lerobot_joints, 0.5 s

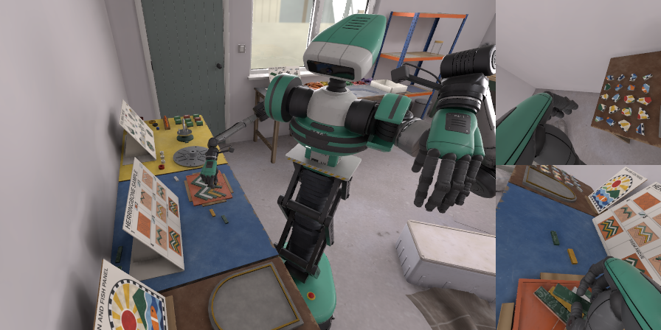R joints -53 35 35 105 97 -51 -65, 218 -433 49, 4 16 -99, 90 42 11, 4, tips 18 33 106, 18 59 108, 6 45 63, -10 43 56, -22 42 51. L joints 83 58 -33 106 66 -115 40, 445 318 564, 0 0 -100, -98 -19 0, 96, tips 15 12 123, 21 -106 124, 4 -106 125, -13 -107 122, -28 -104 102. Torso joints 382. Base. Camera 942 268 837, -69 -48 -55, -58 81 3
{"right_j1.pos": -53.2, "right_j2.pos": 34.5, "right_j3.pos": 35.3, "right_j4.pos": 105.4, "right_j5.pos": 96.6, "right_j6.pos": -50.8, "right_j7.pos": -65.2, "right_grip.pos": 4, "right_thumb_x.pos": 17.9, "right_thumb_y.pos": 33.2, "right_thumb_z.pos": 106.5, "right_index_x.pos": 18.3, "right_index_y.pos": 58.7, "right_index_z.pos": 108.4, "right_middle_x.pos": 6.2, "right_middle_y.pos": 45.2, "right_middle_z.pos": 62.6, "right_ring_x.pos": -10.0, "right_ring_y.pos": 43.1, "right_ring_z.pos": 55.7, "right_little_x.pos": -21.8, "right_little_y.pos": 41.8, "right_little_z.pos": 50.6, "left_j1.pos": 82.5, "left_j2.pos": 57.5, "left_j3.pos": -32.6, "left_j4.pos": 106.0, "left_j5.pos": 65.9, "left_j6.pos": -115.2, "left_j7.pos": 40.0, "left_grip.pos": 100, "left_thumb_x.pos": 15.1, "left_thumb_y.pos": 12.0, "left_thumb_z.pos": 123.1, "left_index_x.pos": 21.1, "left_index_y.pos": -105.7, "left_index_z.pos": 124.2, "left_middle_x.pos": 4.0, "left_middle_y.pos": -106.2, "left_middle_z.pos": 125.3, "left_ring_x.pos": -12.5, "left_ring_y.pos": -106.9, "left_ring_z.pos": 121.5, "left_little_x.pos": -28.1, "left_little_y.pos": -104.4, "left_little_z.pos": 102.2, "t1.pos": 382.4, "forward.pos": 0.0, "left.pos": 0.0, "turn_left.pos": 0.0}

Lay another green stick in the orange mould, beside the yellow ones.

{"right_j1.pos": -51.0, "right_j2.pos": 20.2, "right_j3.pos": 47.2, "right_j4.pos": 95.9, "right_j5.pos": 97.9, "right_j6.pos": -59.1, "right_j7.pos": -73.7, "right_grip.pos": 0, "right_thumb_x.pos": 18.7, "right_thumb_y.pos": 37.9, "right_thumb_z.pos": 104.1, "right_index_x.pos": 19.3, "right_index_y.pos": 52.8, "right_index_z.pos": 105.6, "right_middle_x.pos": 6.2, "right_middle_y.pos": 44.4, "right_middle_z.pos": 63.2, "right_ring_x.pos": -10.1, "right_ring_y.pos": 43.3, "right_ring_z.pos": 55.6, "right_little_x.pos": -21.3, "right_little_y.pos": 41.4, "right_little_z.pos": 50.9, "left_j1.pos": 82.5, "left_j2.pos": 57.5, "left_j3.pos": -32.6, "left_j4.pos": 106.0, "left_j5.pos": 65.8, "left_j6.pos": -115.1, "left_j7.pos": 40.0, "left_grip.pos": 100, "left_thumb_x.pos": 15.1, "left_thumb_y.pos": 12.0, "left_thumb_z.pos": 123.1, "left_index_x.pos": 21.1, "left_index_y.pos": -105.7, "left_index_z.pos": 124.2, "left_middle_x.pos": 4.0, "left_middle_y.pos": -106.2, "left_middle_z.pos": 125.3, "left_ring_x.pos": -12.5, "left_ring_y.pos": -106.9, "left_ring_z.pos": 121.5, "left_little_x.pos": -28.1, "left_little_y.pos": -104.4, "left_little_z.pos": 102.2, "t1.pos": 382.8, "forward.pos": 0.0, "left.pos": 0.0, "turn_left.pos": 0.0}
